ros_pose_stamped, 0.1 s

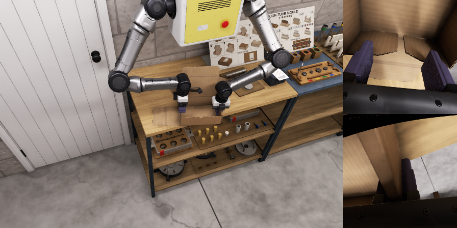R -185 -71 30, 0 0 -100, -28 -96 0, 9. L -118 139 85, 0 0 -100, -96 28 0, 72. Base. Camera -1050 548 1153, 62 -23 -75, -34 -94 1
right_pose: {position: {x: -0.1853, y: -0.0705, z: 0.0298}, orientation: {x: -0.990, y: 0.139, z: 0.002, w: 0.002}}
right_gripper: {position: 0.0095}
left_pose: {position: {x: -0.1180, y: 0.1388, z: 0.0850}, orientation: {x: -0.600, y: 0.800, z: 0.002, w: 0.001}}
left_gripper: {position: 0.0720}
base: {forward: 0.0000, left: 0.0000, turn_left: 0.000}

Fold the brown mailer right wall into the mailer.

right_pose: {position: {x: -0.1849, y: -0.0717, z: 0.0288}, orientation: {x: -0.991, y: 0.134, z: 0.002, w: 0.002}}
right_gripper: {position: 0.0000}
left_pose: {position: {x: -0.1176, y: 0.1526, z: 0.1080}, orientation: {x: -0.607, y: 0.795, z: -0.006, w: -0.015}}
left_gripper: {position: 0.0320}
base: {forward: 0.0000, left: -0.0002, turn_left: 0.000}
